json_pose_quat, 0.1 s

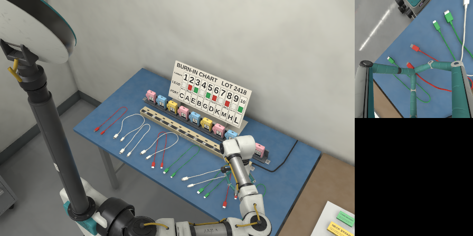R 541 -306 833, -25 -10 -96, 91 31 -27, 0, tips 0 -3 165, 7 3 167, -7 3 167. Base. Camera -230 -603 2300, 51 41 -75, 58 -81 -4
{"arm": {"position": [0.541, -0.306, 0.833], "rotation": [0.073, -0.578, -0.805, 0.114], "gripper": 0.000, "thumb": [0.000, -0.003, 0.165], "index": [0.007, 0.003, 0.167], "middle": [-0.007, 0.003, 0.167]}, "base": [0.000, 0.000, 0.000]}

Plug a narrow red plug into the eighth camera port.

{"arm": {"position": [0.576, -0.286, 0.866], "rotation": [0.015, -0.602, -0.797, 0.050], "thumb": [0.000, 0.000, 0.163], "index": [-0.003, -0.002, 0.162], "middle": [0.002, -0.001, 0.161]}}
